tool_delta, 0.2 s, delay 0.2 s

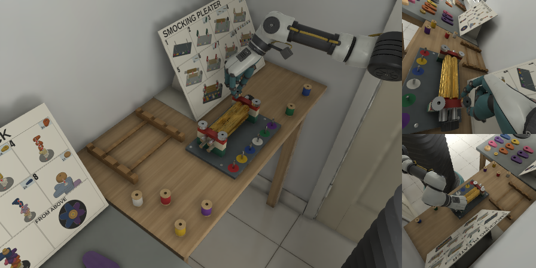R 136 691 871, 0 100 0, -92 0 -39, 3, tips 1 34 124, 30 57 125, 7 45 69, -10 42 62, -22 40 55. Base. Camera 789, 2 71 70, 100 -3 0

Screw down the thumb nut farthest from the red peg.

R500500500500500500497t514509498i492490496m500500500r500500500l501500499 B500500500
